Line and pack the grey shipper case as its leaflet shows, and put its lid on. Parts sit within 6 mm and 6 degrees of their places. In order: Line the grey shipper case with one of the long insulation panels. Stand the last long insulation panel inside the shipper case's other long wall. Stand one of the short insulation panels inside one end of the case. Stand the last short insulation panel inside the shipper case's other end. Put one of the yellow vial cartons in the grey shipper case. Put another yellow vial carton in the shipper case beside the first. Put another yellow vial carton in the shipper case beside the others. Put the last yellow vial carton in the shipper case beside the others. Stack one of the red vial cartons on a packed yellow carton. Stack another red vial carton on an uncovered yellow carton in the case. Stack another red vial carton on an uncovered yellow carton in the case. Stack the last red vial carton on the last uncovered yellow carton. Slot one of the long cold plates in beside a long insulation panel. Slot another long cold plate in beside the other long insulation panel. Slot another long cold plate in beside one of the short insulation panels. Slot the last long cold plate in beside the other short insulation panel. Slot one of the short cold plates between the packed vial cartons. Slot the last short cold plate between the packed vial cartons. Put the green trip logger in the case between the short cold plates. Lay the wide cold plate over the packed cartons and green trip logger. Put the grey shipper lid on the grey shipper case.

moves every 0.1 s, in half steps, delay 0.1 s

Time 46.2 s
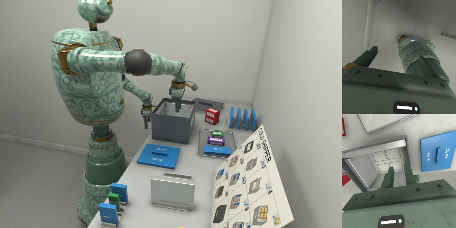C526 R510613488502600509479510403027e469539425 L458687585500600500493500400110e401610625

R493502385496498502500
R493500385496498502503
R493500385496498502500
R493500385496498500500
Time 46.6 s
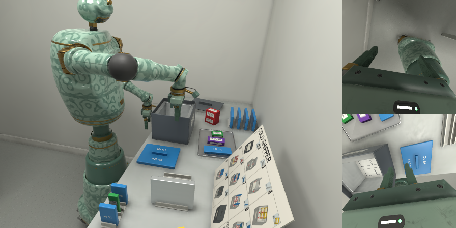C526 R508614464502600507480508402030e458540410 L458687585500600500494500400110e401610625

R494500387496498500500
R493500385496498502500
R494500387496498502500
R493500385
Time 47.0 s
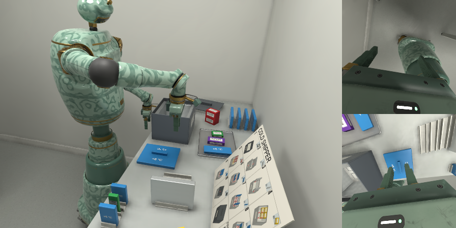C526 R507614440501600505482505402030e447542399 L458687585500600500494500400110e401610625

R494500387496498500500
R494500387496498500503
R493500385
R494500387496498502500
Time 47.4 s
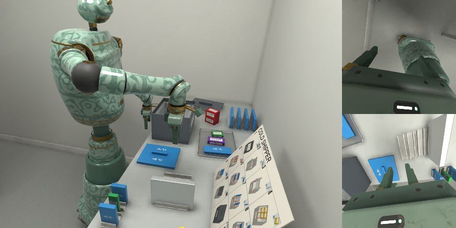C526 R506614416501600503483504402033e438544393 L458687585500600500494500400110e401610625

R494498387e479500488
R494502387496498500500e482500491
R495520393
R495542407
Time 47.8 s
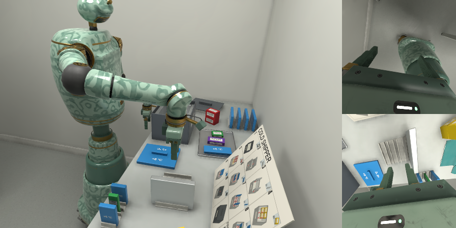C526 R505615392500600502484502401033e434545391 L458687585500600500494500400110e401610625

R497556439
R499558471497498499500
R501540493
hold
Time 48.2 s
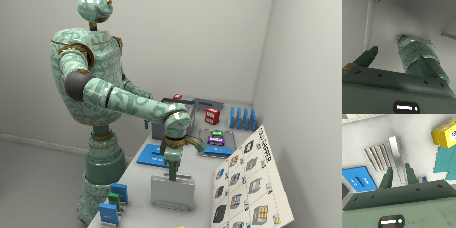C526 R504626384500600501485501401033e436549392 L458687585500600500494500400110e401610625

hold
hold
hold
R500500500
R498506501500502500500
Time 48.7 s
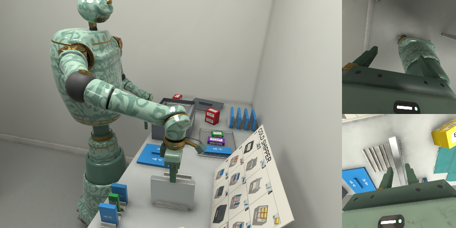C526 R504626384501600500485500401033e435550392 L458687585500600500494500400110e401610625

R495516503499502503500
R493522503
R496524502
R498522501
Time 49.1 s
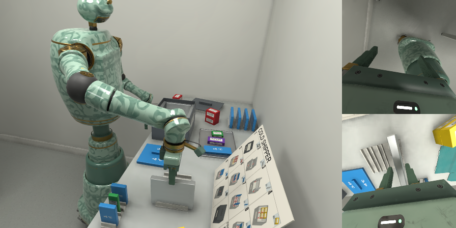C526 R503630384499600500484500401033e436551392 L458687585500600500494500400110e401610625

R500514500
R500508500
hold
hold
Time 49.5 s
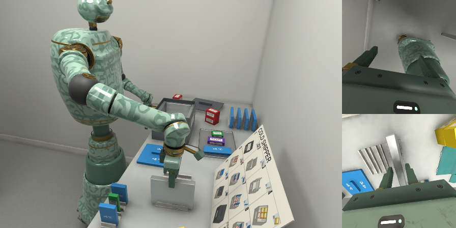C526 R504633384499600500484500401033e437552393 L458687585500600500494500400110e401610625

R500498500500502500497
hold
hold
hold
R498500501500500500497
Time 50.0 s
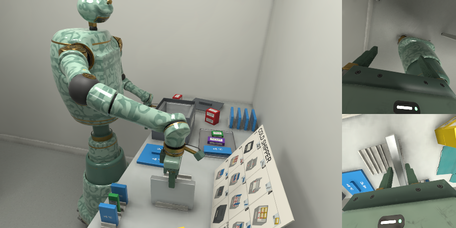C526 R504633384499600500483500401030e437552393 L458687585500600500494500400110e401610625

hold
R497500499500500500497
hold
R500498500500500500497
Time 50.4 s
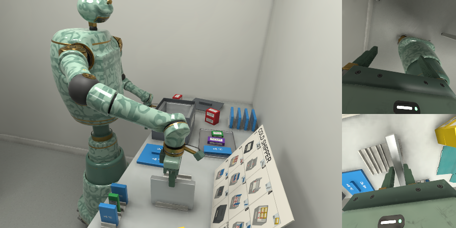C526 R503633384499600500483500401025e437552393 L458687585500600500494500400110e401610625

hold
R500498500499500498497
hold
R500500500500500500497
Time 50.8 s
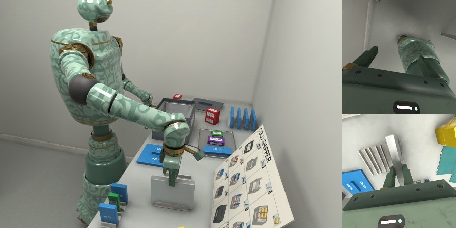C526 R503633384500600500483500401020e436552393 L458687585500600500494500400110e401610625

hold
hold
hold
R498476501
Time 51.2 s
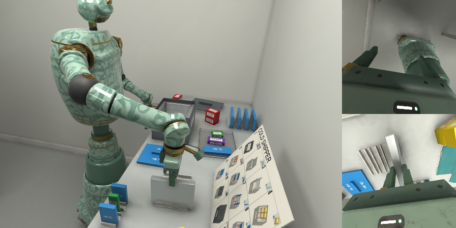C526 R504633384500600500483500401019e437552393 L458687585500600500494500400110e401610625

R498452505
R499440534
R497444568e488470493
R497452590500502500500e494472496
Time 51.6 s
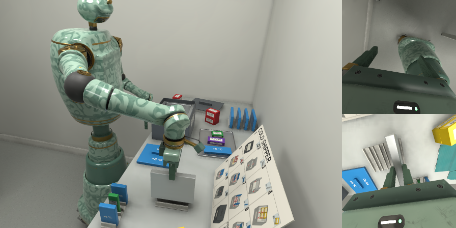C526 R503623389500600500483500401019e434547391 L458687585500600500494500400110e401610625

R497460599e503476501
R498464601
R496464602501502502500
R497462604
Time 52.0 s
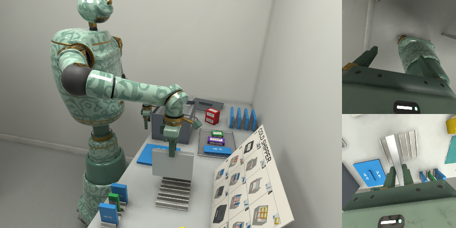C526 R503615409500600500482500402019e435543392 L458687585500600500493500400110e401610625

R497462604
R496464602500502500500
R496464602
R498464601503502501500
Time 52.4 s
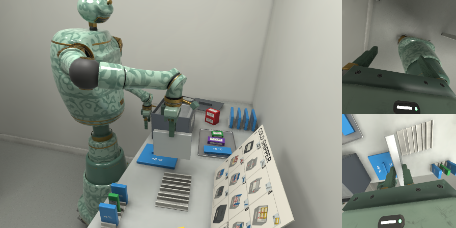C526 R502607430500600499481499402019e442539396 L458687585500600500494500400110e401610625

R497462604503502501500
R498462601e544464541
R498462601500502500500
R496462602
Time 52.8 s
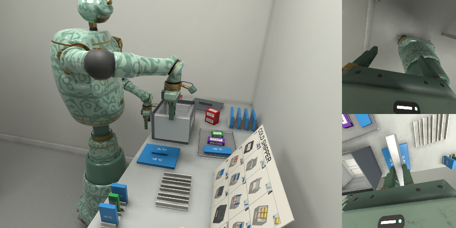C526 R502600452500600500479500402019e452532405 L458687585500600500493500400110e401611625

R496462602500502500500
R498464601
R497464599502502499500
R496462602
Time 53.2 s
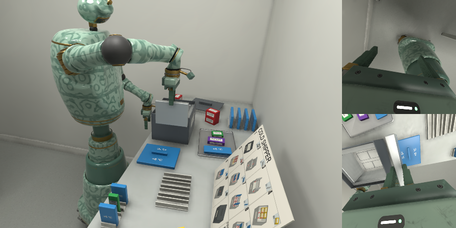C526 R501592473499600499478499402019e461524418 L458687585500600500493500400110e401611625

R496466597500502500500
R497486577500502500500
R498504555
R499510525
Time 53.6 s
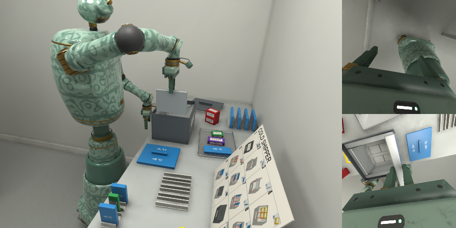C526 R501587492500600499476499403019e467520430 L458687586500600500493500400110e401611625

R499504507
hold
hold
R499524498
